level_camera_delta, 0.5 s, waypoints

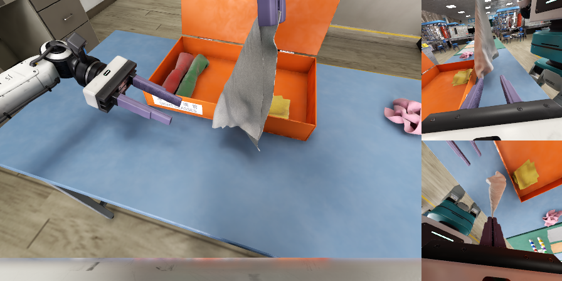R 75 108 267, 21 92 -32, 84 0 55, 2. L -91 331 319, 91 31 -28, -29 0 -96, 49. Base. Head 0 55. Camera 460, 0 82 57, 100 0 0

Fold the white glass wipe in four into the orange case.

R502500499498544500499 L500500500 B500500500
